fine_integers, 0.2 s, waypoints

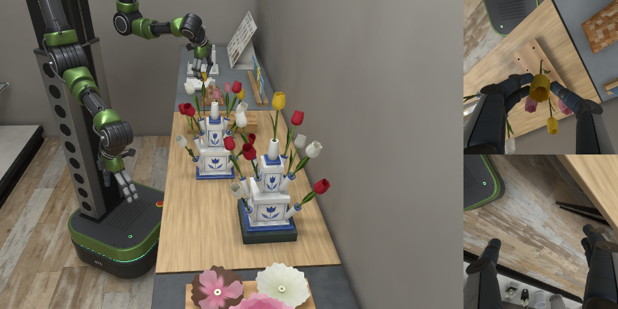R 407 -394 80, 12 -5 -99, 95 -27 13, 126, tips 0 -75 146, 12 74 147, -12 74 147. L 384 248 245, 1 -4 -100, 20 98 -4, 26, tips 0 23 145, 12 -20 146, -12 -21 147. Base. Camera 1113 -1084 873, -33 75 -57, 91 41 2
40653,-39373,8023,24192,18183,952,12610,0,-7488,14558,1151,7366,14673,-1152,7366,14673,38379,24785,24523,3164,31097,-576,2579,0,2272,14539,1152,-1963,14631,-1151,-2071,14675,0,0,0

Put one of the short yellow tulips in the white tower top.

40659,-39448,7983,24193,18183,962,12610,0,-7483,14560,1151,7360,14675,-1151,7360,14675,39766,23588,29597,4085,30891,-2640,1155,0,1975,14469,1151,-1906,14665,-1152,-1799,14595,-75,37,1
